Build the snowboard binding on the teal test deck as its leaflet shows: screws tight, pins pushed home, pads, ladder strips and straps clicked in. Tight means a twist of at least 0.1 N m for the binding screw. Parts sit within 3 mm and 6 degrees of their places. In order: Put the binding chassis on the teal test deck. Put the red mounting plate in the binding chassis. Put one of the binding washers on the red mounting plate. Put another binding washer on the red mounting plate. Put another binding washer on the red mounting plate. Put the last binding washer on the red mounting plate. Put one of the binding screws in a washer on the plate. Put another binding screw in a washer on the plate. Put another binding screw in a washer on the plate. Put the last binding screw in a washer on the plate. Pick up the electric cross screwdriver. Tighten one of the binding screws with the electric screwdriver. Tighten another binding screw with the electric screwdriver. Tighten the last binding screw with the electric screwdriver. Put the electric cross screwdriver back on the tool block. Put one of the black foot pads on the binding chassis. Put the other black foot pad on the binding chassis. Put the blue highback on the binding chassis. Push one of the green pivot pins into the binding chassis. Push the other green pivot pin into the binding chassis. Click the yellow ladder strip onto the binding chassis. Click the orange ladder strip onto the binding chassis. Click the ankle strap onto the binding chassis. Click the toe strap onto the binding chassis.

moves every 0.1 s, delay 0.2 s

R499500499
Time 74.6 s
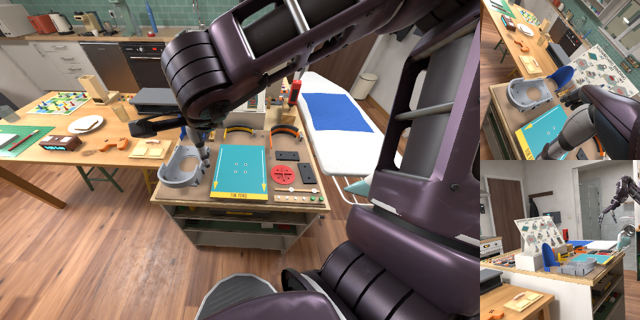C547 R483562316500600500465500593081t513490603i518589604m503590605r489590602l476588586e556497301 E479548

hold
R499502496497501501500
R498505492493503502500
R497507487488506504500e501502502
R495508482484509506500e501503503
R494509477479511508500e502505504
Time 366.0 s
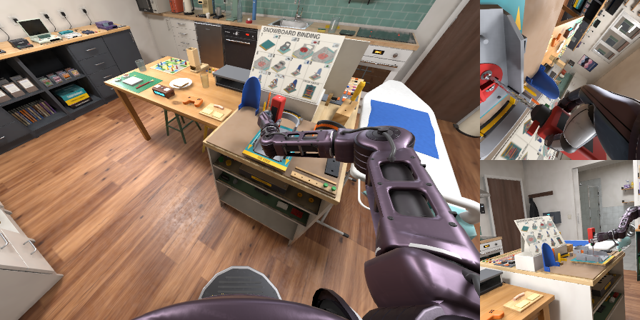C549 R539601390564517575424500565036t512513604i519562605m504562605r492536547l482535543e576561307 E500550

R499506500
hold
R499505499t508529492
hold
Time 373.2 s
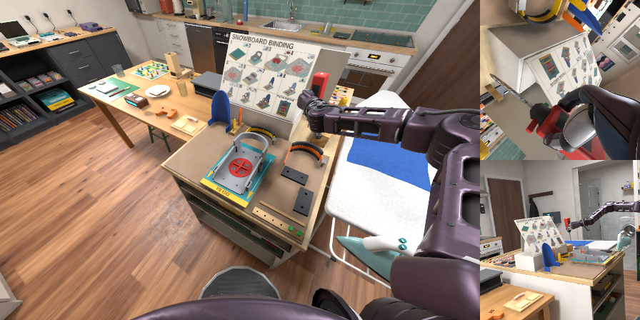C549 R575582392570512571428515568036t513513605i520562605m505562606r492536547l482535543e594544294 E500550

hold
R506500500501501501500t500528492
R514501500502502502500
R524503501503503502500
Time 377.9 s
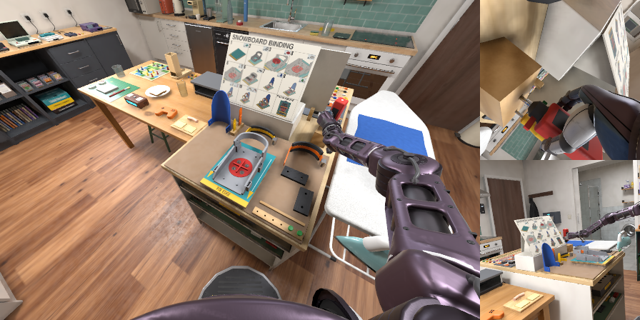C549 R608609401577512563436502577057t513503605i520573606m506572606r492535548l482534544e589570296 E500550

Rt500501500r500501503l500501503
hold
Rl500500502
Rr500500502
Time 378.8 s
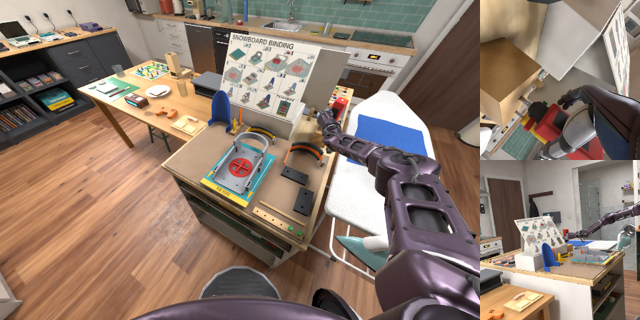C549 R608609401577512563436502577069t512499605i520580605m506580605r492534555l482533550e589570296 E500550

R487496473
R486494468
R485491462e524486479
R487489464
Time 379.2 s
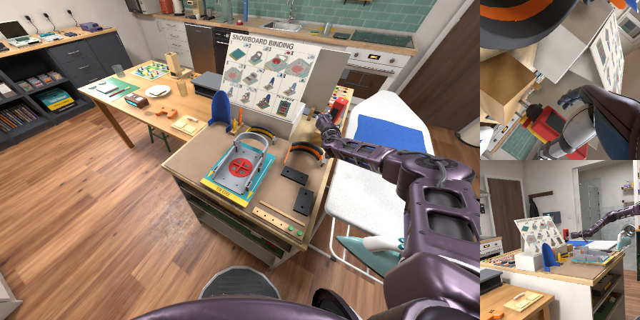C549 R603608392577512563436502577069t512499605i520580605m506580605r492534555l482533550e596567291 E500550

R490491470
R494494481
hold
hold
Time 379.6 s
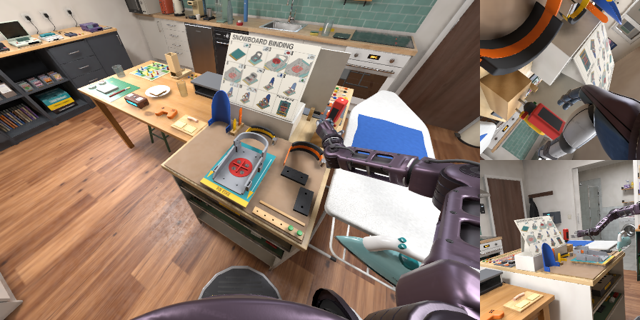C549 R598605379577512563436502577069t512499605i520580605m506580605r492534555l482533550e605562283 E500550

hold
hold
B500501499
B496508495
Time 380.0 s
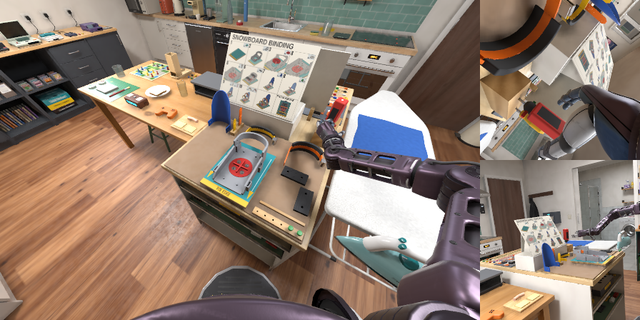C549 R598604378577512563436502577069t512499605i520580605m506580605r492534555l482533550e606562281 E500550

B491521488
B485535479
B481545473
B479550471
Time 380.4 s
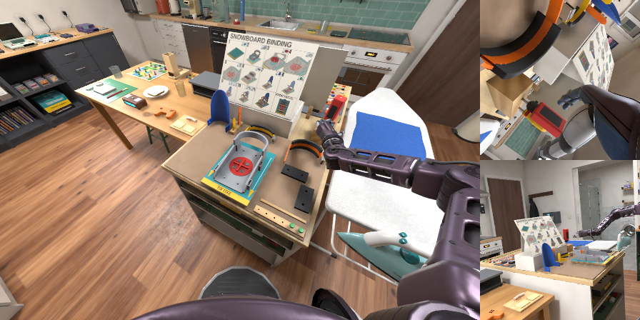C549 R597605378577512563436502577069t512499605i520580605m506580605r492534555l482533550e605562282 E500550

B479549471
B482543474
B486533480
B492519488
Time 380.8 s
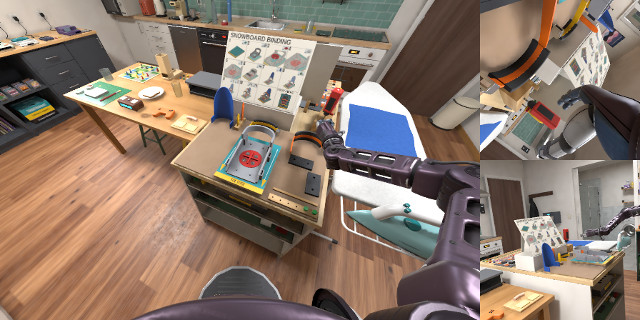C549 R598604378577511563436502577069t512499605i520580605m506580605r492534555l482533550e608562284 E500550

hold
hold
hold
R498499499
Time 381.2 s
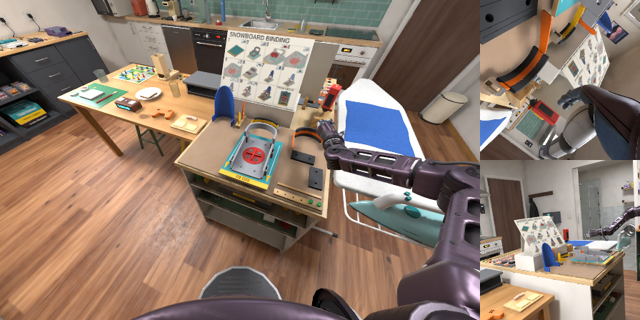C549 R599604378577511563436502577069t512499605i520580605m506580605r492534555l482533550e607562282 E500550

hold
hold
hold
hold
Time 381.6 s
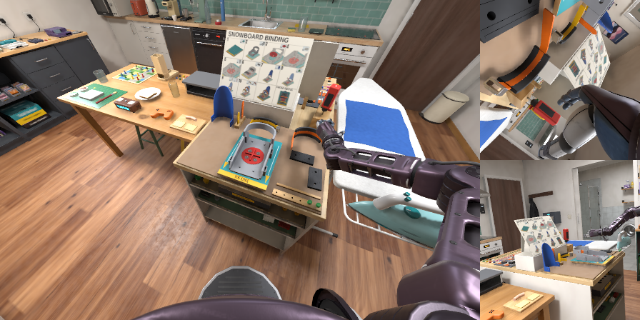C549 R598604378577511563436502577069t512499605i520580605m506580605r492534555l482533550e606562282 E500550

R501498504499500505500
R502496508497501511500
R503495511495501515500
R504494512494502517500
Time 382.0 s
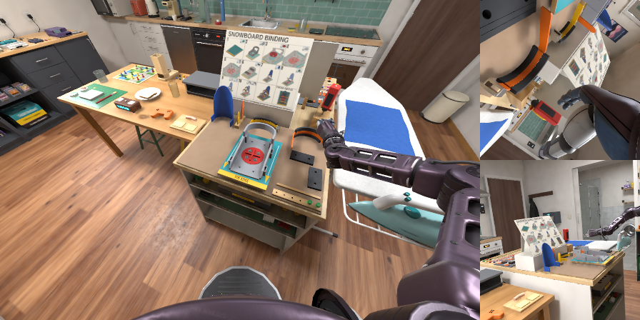C549 R598604379576516563436499577069t512499605i520580605m506580605r492534555l482533550e606562282 E500550

R504495512494502518500
R502496511494503518500
R502497509494504517500
R501497508494504517500
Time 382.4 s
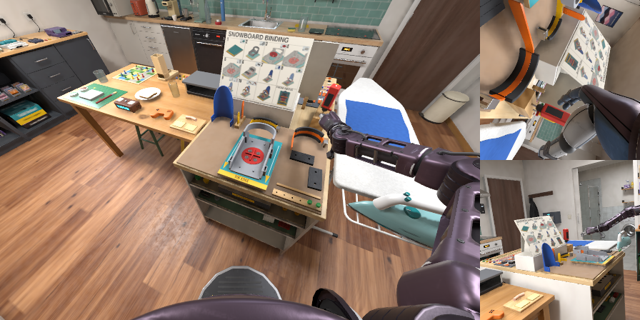C549 R600603384571540558440490580069t512499605i520580605m506580605r492534555l482533550e605559283 E500550

R500498507493505517500
R499499506492506517500e492484510
R497500505492506516500
R496501503493507515500
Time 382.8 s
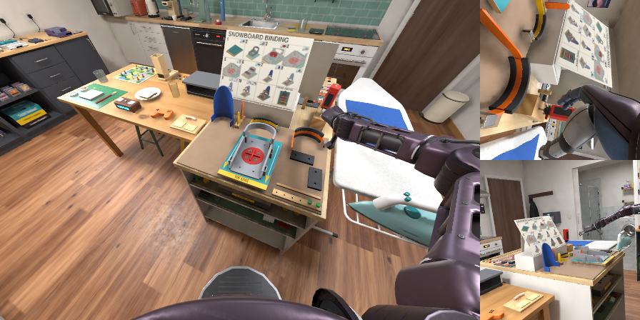C549 R601604388562562548450484585069t512499605i520580605m506580605r492534555l482533550e603555286 E500550

R495503501493508515500
R494504500493509515500
R493505498493510515500
R491506496493510514500
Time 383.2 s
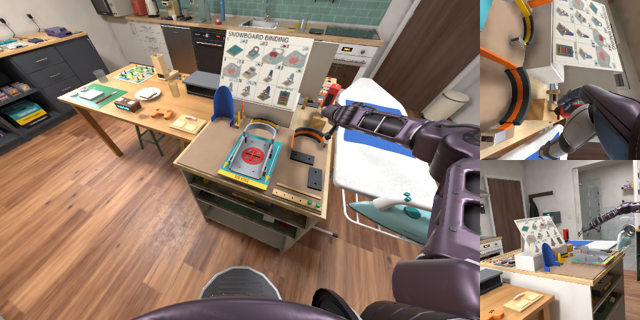C549 R599605389550580535463483591069t512499605i520580605m506580605r492534555l482533550e599550291 E500550

R490507494493511513500
R488508493494512513500
R487510491494513513500e495499504
R486511489495513512500
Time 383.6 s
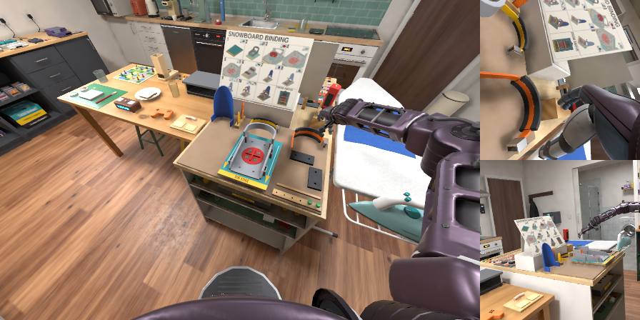C549 R595609387536591519482487597069t512499605i520580605m506580605r492534555l482533550e596549293 E500550

R484511487496514511500
R484513485496514511500
R482514483497515511500
R481514482497515510500
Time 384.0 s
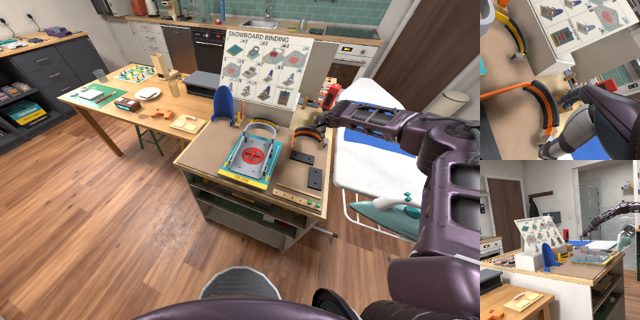C549 R589614382521597507504492600069t512499605i520580605m506580605r492534555l482533550e594549294 E500550

R481515480498516509500
R480515479499516509500
R482514481500514508500
R486511485500511506500
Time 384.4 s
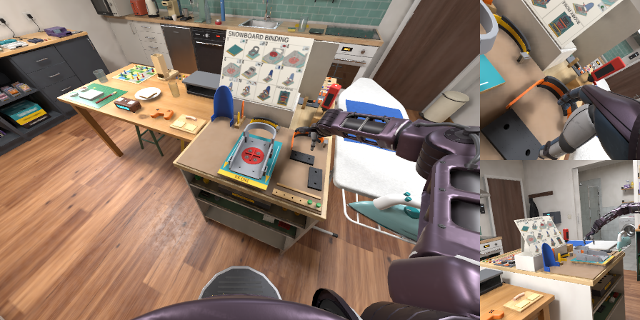C549 R581621374507600500527498596069t512499605i520580605m506580605r492534555l482533550e595551294 E500550

R492505492500506503500
R496502496
hold
R499499499
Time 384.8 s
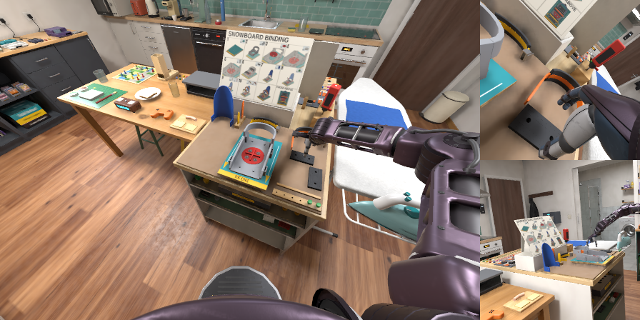C549 R576625370500600500540500592069t512499605i520580605m506580605r492534555l482533550e596554293 E500550

R499500499
R499507499t500504500i500498500m500497500
R499516500t500502500m500498500
R499521500t500503500i500498500m500498500e494509505
R499522499t500499500i499500500
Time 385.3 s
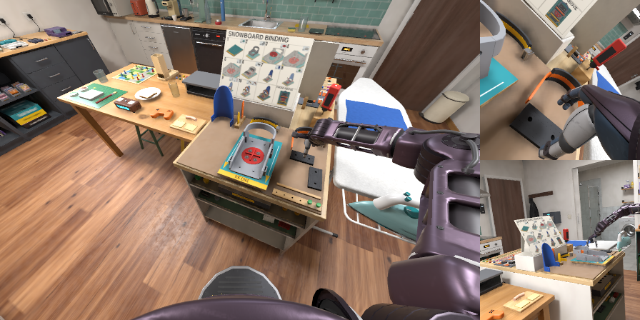C549 R576626369500600500540500592068t512500605i520580605m506580605r492534555l482533550e596554293 E500550

R500518499t500504500i500498500m500497500
R500514499t500499500i500499500m499500500
R499507499
R499502499m500501500
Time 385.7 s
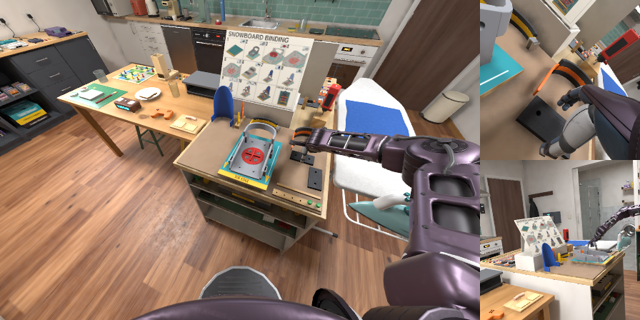C549 R576636370500600500540500592063t512502605i520578605m506577605r492534555l482533550e594559295 E500550

hold
Rt500503500i500495500m500495500
Rm500495500
Ri500495500m500495500
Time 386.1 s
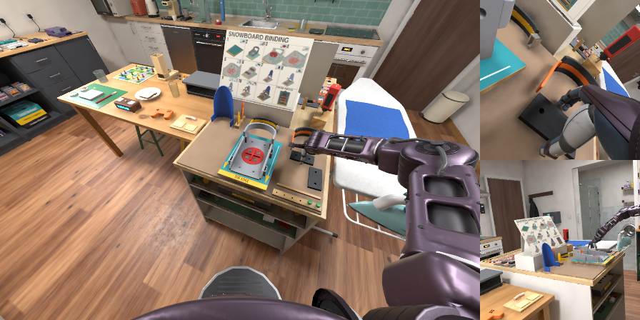C549 R576638370500600500540500592064t512501605i520577605m505577605r492534555l482533550e593560295 E500550

Rt500503500i500495500m500495500
Rt500503500i500495500m500495500
Ri500495500m500495500
Rt500503500i500495500m500495500
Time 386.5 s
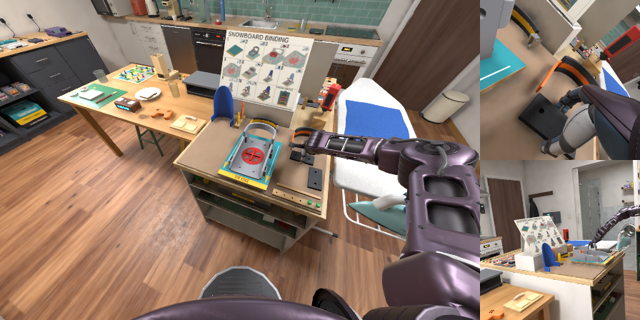C549 R576638370500600500540500592052t512505605i520570605m505570605r492534555l482533550e593560295 E500550

Rt500498500i500499500m500498500
Rt500504500i500499500
Rt501509500i500497500m500497499r500500498l500500498
Rt501512500i500495500m500496499
Rt501511499i499494499m500495499r500500497l501500498
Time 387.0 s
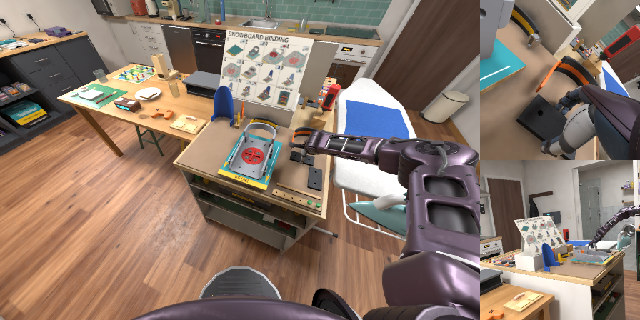C549 R576638370500600500540500592049t513506605i520567605m505568605r492534555l482533550e593560295 E500550

Rt500511499m500495499l501500498
Rr500500498
Rm500495499r500500498l500500498
Rr500500498l500500498
hold
R499495499r500500498l500501498
R499487499
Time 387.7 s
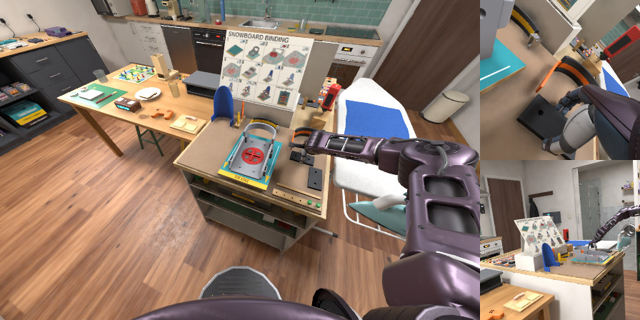C549 R576638370500600500540500592047t512507605i519567605m505567605r492534551l483533546e593560295 E500550

R497477500500499501500
R494471501499498502500r499501498l500501499
R488466505496496505500
R479463509494493508500
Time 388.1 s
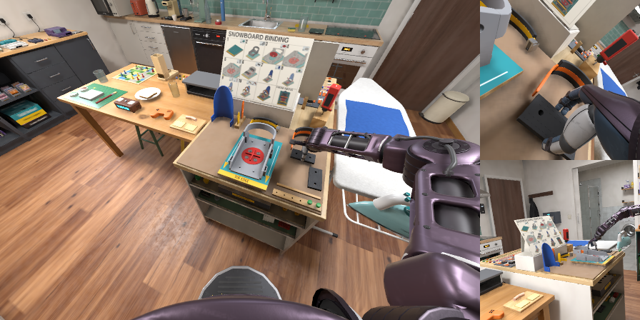C549 R575633370499600500539500592047t512507605i519567605m505567605r492534549l482534544e595558294 E500550

R470463512493493509500
R465466513494494508500e481484515
R461471515497496506500i500495500r500501499l500501499e477485516
R458478515499498503500
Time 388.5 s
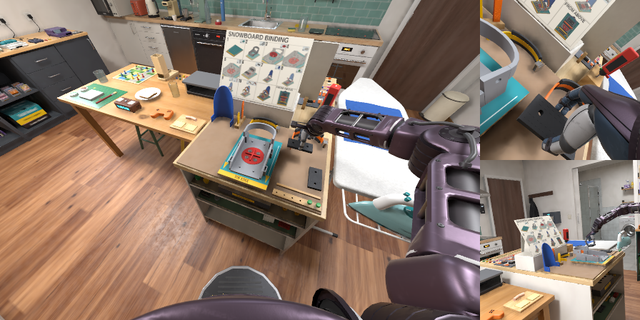C549 R567618373490599492531511594047t512507605i519567605m505567605r491535547l482534543e593551296 E500550

R454484515501500499500
R453492515503502496500
R452498515505504493500
R453503513506506491500
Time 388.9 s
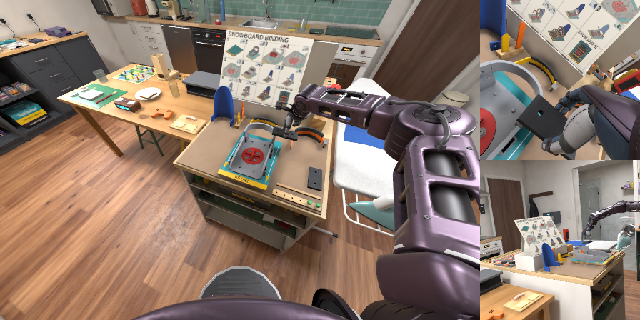C549 R549609380485598489527515595047t512507605i520567605m505567605r491535547l482535542e581547304 E500550

R459508511506506491500e455504513
R471514508505505493500e463506508
R483518504504503496500e476510505
R493519501
